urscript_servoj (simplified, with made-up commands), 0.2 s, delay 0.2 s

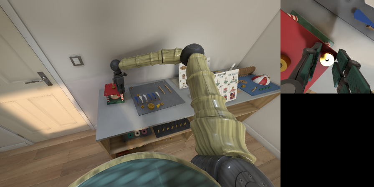R joints 106 32 67 96 103 75 -43, 782 -92 950, 0 0 -100, -98 -22 0, 34. Torso joints 634. Base. Head -21 42. Camera 129 -30 1489, 69 -26 -68, -35 -94 0
servoj([1.8581, 0.5656, 1.1694, 1.6741, 1.7937, 1.3153, -0.7579])
rq_move(178)
set_torso([0.634])
set_base([0.000, 0.000, 0.0000])
set_head([-0.3588, 0.7410])

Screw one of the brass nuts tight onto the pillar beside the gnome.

servoj([1.8562, 0.5657, 1.1713, 1.6739, 1.7942, 1.3158, -0.7888])
rq_move(255)
set_base([0.000, 0.000, 0.0001])
